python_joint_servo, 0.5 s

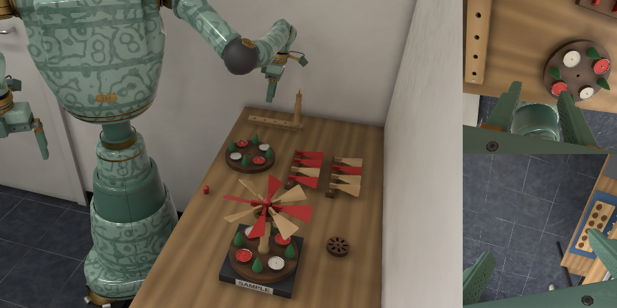R joints 100 38 -104 99 -114 96 -149, 469 -179 1100, 0 0 -100, 0 100 0, 110. L joints 71 19 115 120 72 119 -123, 102 524 976, 10 -16 -98, 88 -45 16, 44. Torso joints 448. Base. Camera 1282 119 1631, -79 18 -59, 22 97 0
right.servo_j([1.751, 0.658, -1.814, 1.721, -1.996, 1.671, -2.604])
right.gripper.move(0.110)
left.servo_j([1.235, 0.335, 1.999, 2.091, 1.251, 2.085, -2.139])
left.gripper.move(0.044)
torso.move(0.448)
base.move(0.000, 0.000, 0.000)

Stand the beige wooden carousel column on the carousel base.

right.servo_j([1.751, 0.658, -1.814, 1.720, -1.996, 1.671, -2.605])
left.servo_j([1.261, 0.591, 1.896, 1.829, 1.247, 1.935, -2.696])
